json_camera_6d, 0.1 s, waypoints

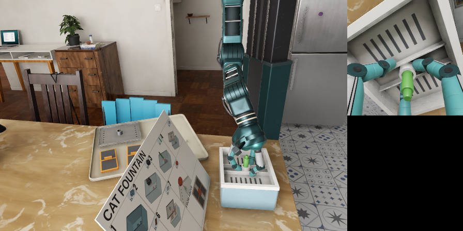R 234 167 765, 8 89 45, -39 -39 84, 34, tips 0 -26 152, 19 11 152, -24 14 152. Base. Camera 592, -6 -89 -46
{"arm": {"position": [0.234, 0.167, 0.765], "rotation": [-0.918, 0.238, -0.318, -0.390, -0.387, 0.836], "gripper": 0.034, "thumb": [0.000, -0.026, 0.152], "index": [0.019, 0.011, 0.152], "middle": [-0.024, 0.014, 0.152]}, "base": [0.000, 0.000, 0.000]}

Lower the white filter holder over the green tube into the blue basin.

{"arm": {"position": [0.234, 0.168, 0.766], "rotation": [-0.917, 0.242, -0.317, -0.390, -0.376, 0.841], "gripper": 0.019, "thumb": [0.000, -0.012, 0.146], "index": [0.005, 0.005, 0.145], "middle": [-0.005, 0.004, 0.143]}, "base": [0.000, 0.000, 0.000]}
